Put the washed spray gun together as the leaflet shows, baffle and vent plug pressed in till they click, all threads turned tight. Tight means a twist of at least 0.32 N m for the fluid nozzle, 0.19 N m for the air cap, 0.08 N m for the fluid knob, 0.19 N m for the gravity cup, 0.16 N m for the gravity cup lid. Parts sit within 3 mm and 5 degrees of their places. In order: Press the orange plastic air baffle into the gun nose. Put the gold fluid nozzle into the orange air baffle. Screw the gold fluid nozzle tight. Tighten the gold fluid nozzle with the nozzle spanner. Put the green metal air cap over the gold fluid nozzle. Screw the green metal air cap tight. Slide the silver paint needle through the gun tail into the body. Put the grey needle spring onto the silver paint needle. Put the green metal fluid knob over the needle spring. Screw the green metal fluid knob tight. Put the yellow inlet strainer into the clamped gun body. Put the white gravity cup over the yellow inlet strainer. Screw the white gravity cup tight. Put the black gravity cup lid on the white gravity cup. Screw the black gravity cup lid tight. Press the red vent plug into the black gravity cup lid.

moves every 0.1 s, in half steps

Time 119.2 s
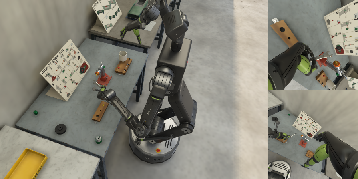C550 R506686501500600500405500531096t515488623i521606624m504606625r487607622l472604602e546645569 L458784485492523597544414524003t518467607i519443608m506455562r490457556l478458551e529772397

L526486524528492477500
L526484524528492477500
L526484524529490477500
L526486524529490479500
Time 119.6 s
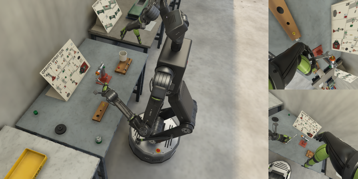C550 R506686501500600500405500531096t515488623i521606624m504606625r487607622l472604602e546645569 L462781489488507599529405510003t518467607i519443608m506455562r490457556l478458551e534776400

L526486526525492480500
L525488530521494483500
L520490533516496488500
L517494534508498494500
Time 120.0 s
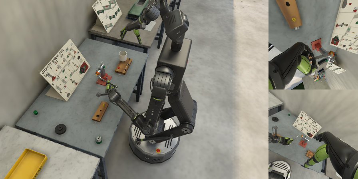C550 R506686501500600500405500531096t515488623i521606624m504606625r487607622l472604602e546645569 L467778496481490598514401493003t518467607i519443608m506455562r490457556l478458551e539779405

L514496531
L510498524
L506498514500500500500
L504498507
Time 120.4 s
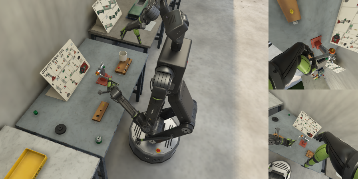C550 R506686501500600500405500531096t515488623i521606624m504606625r487607622l472604602e546645569 L469778501481489598513401492003t518467607i518443608m506455562r490457556l478458551e539781409

hold
hold
hold
L503498503499498498500
L504498507497494495500
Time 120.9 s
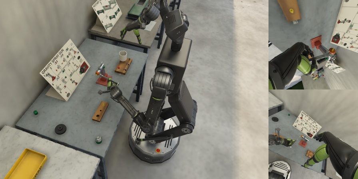C550 R506686501500600500405500531096t515488623i521606624m504606625r487607622l472604602e546645569 L469778501481489598513401492003t518467607i518443608m506455562r490457556l478458551e539781409

L504496514495490494500
L503496518492488491500
L503498518492488491500
L501498517495490494500
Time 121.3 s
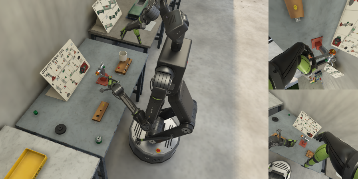C550 R506686501500600500405500531096t515488623i521606624m504606625r487607622l472604602e546645569 L469778504472496596507400498003t518467607i518443608m506455562r490457556l478458551e539783414

L499498512
L500498508499498498500
hold
hold
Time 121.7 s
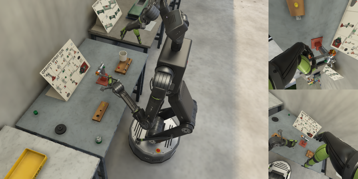C550 R506686501500600500405500531096t515488623i521606624m504606625r487607622l472604602e546645569 L469778506469497595505400499003t518467607i518443608m506455562r490457556l478458551e539783417

hold
L500498500
L499498502499500502500
L497498503
L497500503
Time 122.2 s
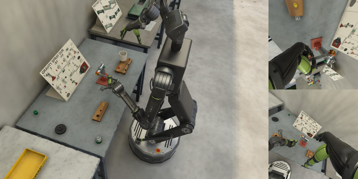C550 R506686501500600500405500531096t515488623i521606624m504606625r487607622l472604602e546645569 L468778506469497595506400499003t518467607i518443608m506455562r490457556l478458551e538783417

L495500503
L495498503
L493498504
L493500504
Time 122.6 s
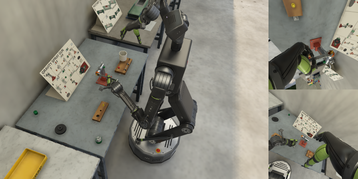C550 R506686501499600500405500531096t515488623i521606624m504606625r487607622l472604602e546645569 L466778507470497595506400499003t518467607i518443608m506455562r490457556l478458551e537783418

L495500503
L495500503
L495498503
L495498503
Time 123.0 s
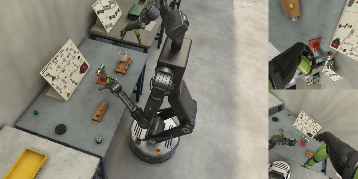C550 R506686501500600500405500531096t515488623i521606624m504606625r487607622l472604602e546645569 L465779508470497595506400499003t518467607i518443608m506455562r490457556l478458551e536783419

L493500504
L493500504
L495500503
L495500503
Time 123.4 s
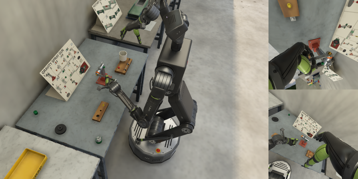C550 R506686501499600500405500531096t515488623i521606624m504606625r487607622l472604602e546645569 L463779508470497595506400499003t517467607i518443609m506455562r490457556l478458551e534783419

L502496501
L504496499
hold
hold
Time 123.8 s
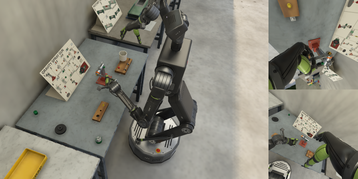C550 R506686501500600500405500531096t515488623i521606624m504606625r487607622l472604602e546645569 L463779508470497595506400499003t517466607i518443609m506455562r490457556l478458551e534783419

hold
hold
L504504501502500509500t500491494i501508495
L502508501504500516500t501490494i502509495
L502512501505500518500
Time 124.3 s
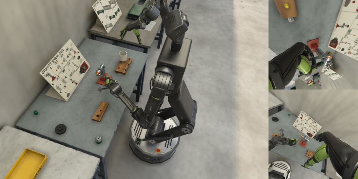C550 R506686501499600500405500531096t515488623i521606624m504606625r487607622l472604602e546645569 L463780508470493595513401497003t518466606i519442608m506455562r490457556l478458551e537784419

L500514500507500521500
L498514499507500521500
L498514499505500520500
L498514501505500518500
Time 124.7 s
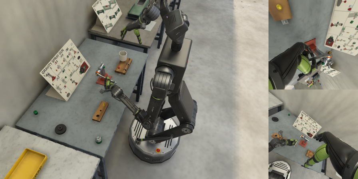C550 R506686501499600500405500531096t515488623i521606624m504606625r487607622l472604602e546645569 L463783508472485595526404493003t518467607i519443608m506455562r490457556l478458551e542784417

L496516501507500519500
L496516501507498521500
L496514501505498518500
L496510501503500511500
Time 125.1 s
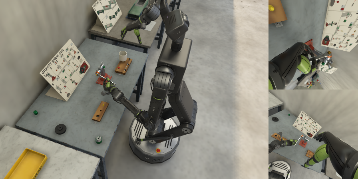C550 R507686501499600500405500531096t515488623i521606624m504606625r487607622l472604602e546645569 L462785508474476593541410488003t519467607i520443608m506455562r490457556l478458551e545784415

hold
L498504499
hold
hold
L502494501496500486500
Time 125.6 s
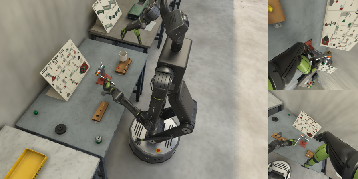C550 R507686501499600500405500531096t515488623i521606624m504606625r487607622l472604602e546645569 L462785508475475593542410488003t519467607i520443608m506455562r490457556l478458551e545784415

L504486499492500477500
L504488499494500484500
hold
hold
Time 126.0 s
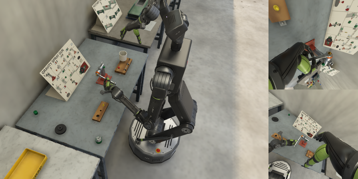C550 R506686501500600500405500531096t515488623i521606624m504606625r487607622l472604602e546645569 L462784508472482594531405491002t518466606i520443609m506455562r490457556l478458551e544784417

hold
L506496502
L508498500
L511498497
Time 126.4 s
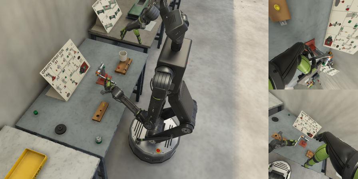C550 R506686501500600500405500531096t515488623i521606624m504606625r487607622l472604602e546645569 L463784508472482594531405491002t518466606i520443609m506455562r490457556l478458551e544784417

L511498497
L513498498
L513496498
L513496498
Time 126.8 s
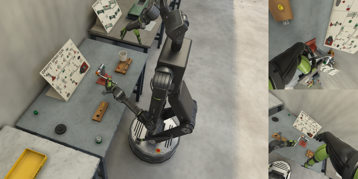C550 R506686501500600500405500531096t515488623i521606624m504606625r487607622l472604602e546645569 L466784507472482594532406491002t518466606i520443609m506455562r490457556l478458551e546784416

L513498498
L511500497
L509498496
L506498500
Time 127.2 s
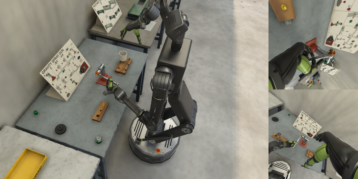C550 R506686501499600500405500531096t515488623i521606624m504606625r487607622l472604602e546645569 L468784506472482594532406491002t518466606i520443609m506455562r490457556l478458551e548784415

L504498501
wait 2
L505498497
L508498494
L507498483
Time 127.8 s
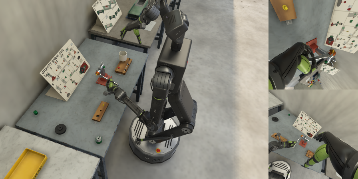C550 R506686501500600500405500531096t515488623i521606624m504606625r487607622l472604602e546645569 L468784506472482594532406491002t518466606i520443609m506455562r490457556l478458551e549784414

L505498470
L500500458496500501500e498484458
L492502454491500504500
L482502453484500506500
